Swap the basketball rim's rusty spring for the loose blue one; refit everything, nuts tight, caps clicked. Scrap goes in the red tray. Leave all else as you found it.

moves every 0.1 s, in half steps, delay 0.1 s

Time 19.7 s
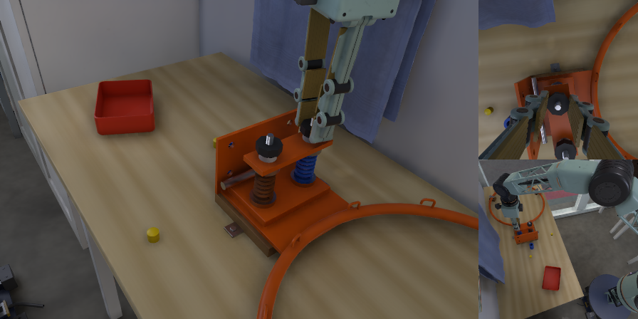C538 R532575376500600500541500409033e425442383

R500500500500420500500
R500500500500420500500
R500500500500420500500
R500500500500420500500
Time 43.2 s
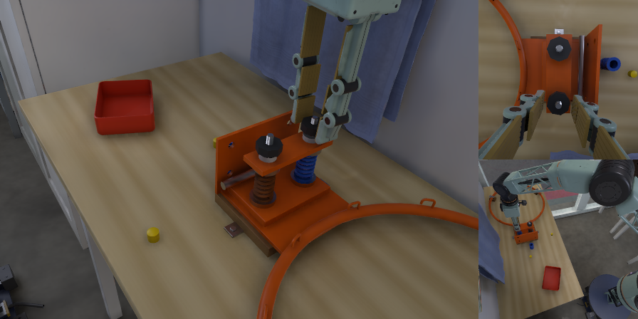C538 R532574376500600500457500590047e425441383

R500500500500580500500
R500500500500580500500
R500500500500580500500
R500500500500580500500
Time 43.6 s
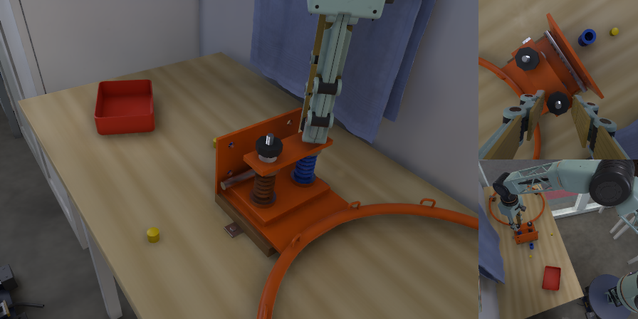C538 R532574376500600500517500599047e425441383

R500500500500580500500
R500500500500580500500
R500500500500580500500
R500500500500580500500
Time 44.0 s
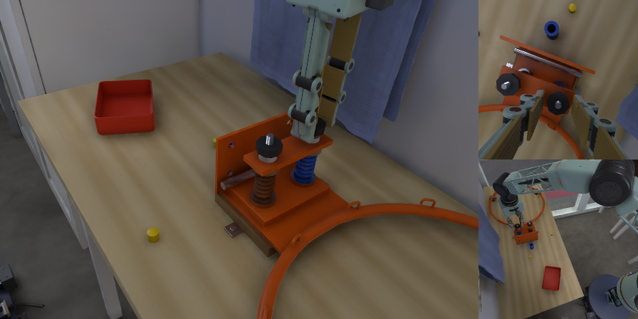C538 R532574376500600500570500571047e425441383

R500500500500580500500
R500500500500580500500
R500500500500580500500
R500500500500580500500
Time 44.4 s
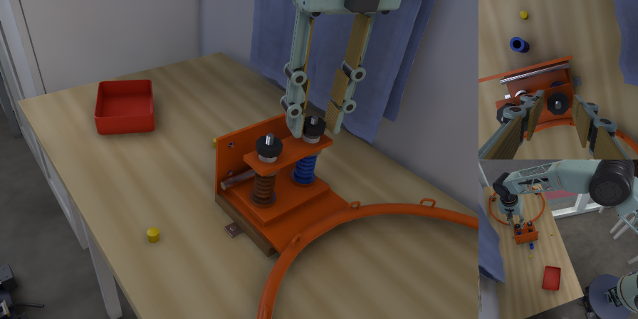C538 R532574376500600500598500518047e425441383

R500500500500580500500
R500500500500582500500
R500500500500582500500
R500500500500580500500
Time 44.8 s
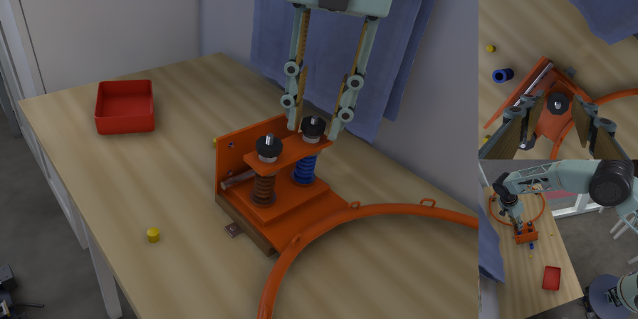C538 R532574376500600500591500458047e425441383

R500500500500580500500
R500500500500574500500
R500500500500546500500
R500500500500516500500
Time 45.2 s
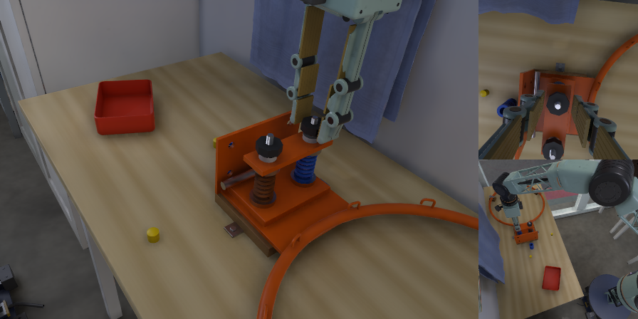C538 R532574376500600500552500414047e425441383

hold
hold
R500500500500498500482
hold
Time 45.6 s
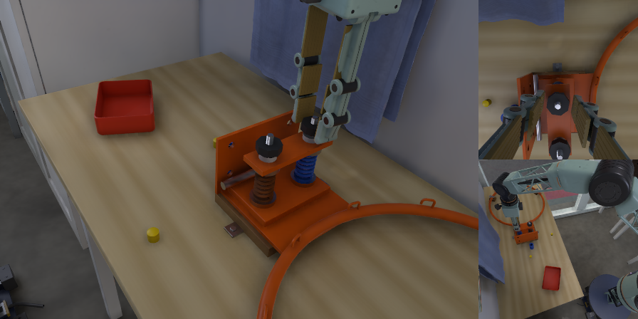C538 R532574376500600500545500411047e425442383

hold
hold
hold
hold
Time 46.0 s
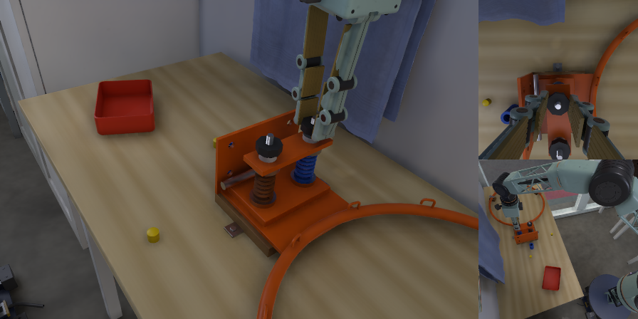C538 R532574376500600500546500411034e425441383

R500500500500496500493
R500500500500466500500
R500500500500436500504
R500500500500422500500
R500500500500420500500
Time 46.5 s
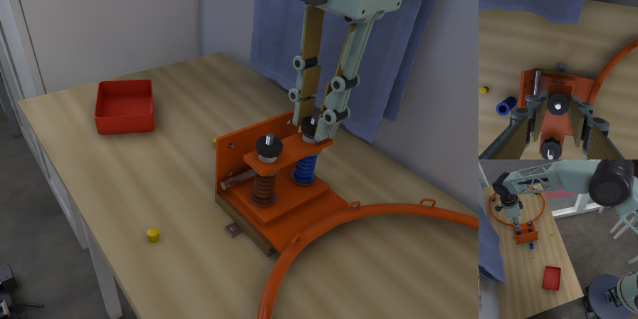C538 R532574376500600500566500425034e425441383

R500500500500418500500
R500500500500418500500
R500500500500420500500
R500498500500420500500
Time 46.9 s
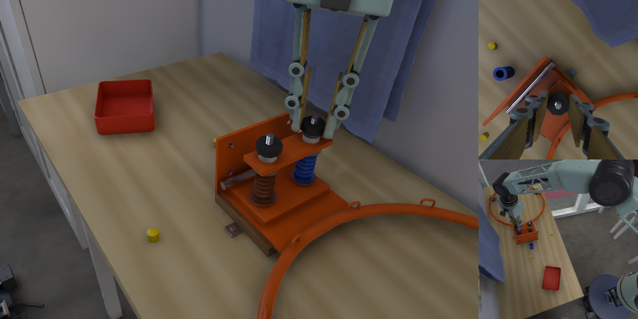C538 R532574376500600500597500477034e425441383

R502498499500420500500
R502498499500420500500
R502498499500420500500
R502498499500420500500
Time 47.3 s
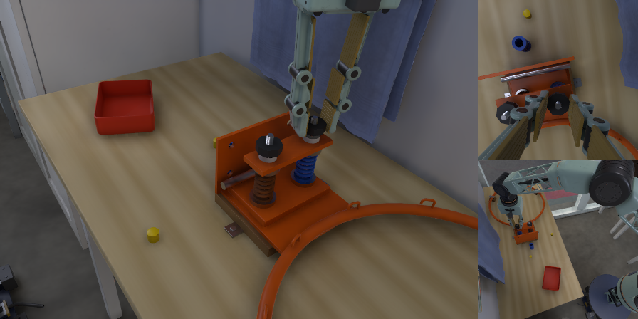C538 R532574376500600500593500536034e425441384

R502498499500420500500
R502498499500420500500
R502498499500418500500
R502498499500418500500
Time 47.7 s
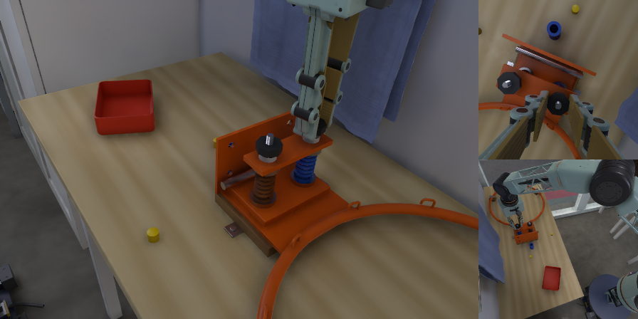C538 R532574376500600500556500583034e425441383

R502498499500420500500
R502498499500420500500
R502498499500420500500
R503496501500420500500
